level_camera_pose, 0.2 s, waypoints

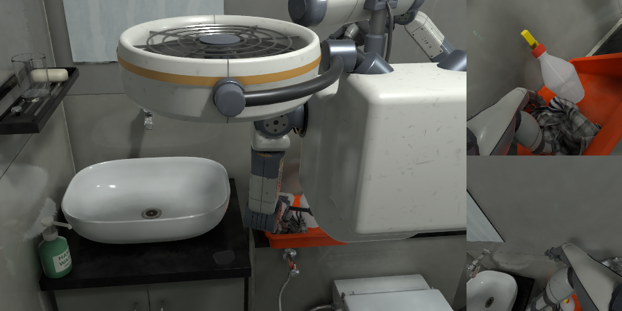R 264 316 1245, -74 66 -9, -7 6 100, 96, tips 15 -12 123, 21 106 124, 4 106 125, -13 107 122, -28 104 102. L 178 883 1255, 7 94 32, -22 33 -92, 76, tips 15 -1 124, 21 -91 125, 4 -94 125, -12 -94 122, -28 -98 106. Camera 1544, 0 46 89, 100 0 0
R566579561426566491493506600096t500500500i500500500m500500500r500500500l500500500 L545721564507594532478533408076t500500500i500500500m500500500r500500500l500500500

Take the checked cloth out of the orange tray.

L545726564506594532478533408067t500494500i500505500m500505500r500505500l500501501
